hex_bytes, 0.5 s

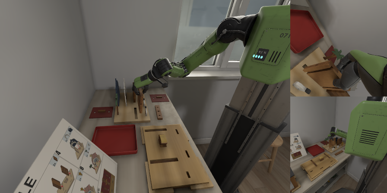R -17 360 675, -7 87 49, -99 0 -13, 13, tips 15 31 124, 24 58 125, 7 58 125, -10 42 58. Base. Camera 536, 2 50 87, 100 -4 0

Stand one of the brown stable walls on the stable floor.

8097FE7F4800800800FFF800800800800800800800800800800800800801800A44
